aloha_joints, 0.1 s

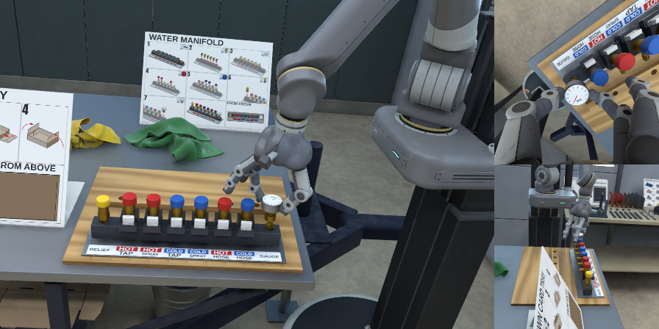R joints -52 22 -33 128 6 38 40, 452 145 132, 5 -5 -100, 75 -66 7, 39, tips 0 -33 176, 30 95 176, 0 30 178, -30 98 176. Torso joints 837. Camera 699 988 707, -18 -85 -49, -98 15 10
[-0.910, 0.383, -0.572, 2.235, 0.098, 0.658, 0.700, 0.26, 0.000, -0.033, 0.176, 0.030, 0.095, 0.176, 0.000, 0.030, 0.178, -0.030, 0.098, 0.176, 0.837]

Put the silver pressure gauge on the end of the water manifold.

[-0.903, 0.390, -0.565, 2.231, 0.102, 0.669, 0.693, 0.16, 0.000, -0.023, 0.173, 0.030, 0.095, 0.176, 0.000, 0.015, 0.174, -0.030, 0.098, 0.175, 0.837]
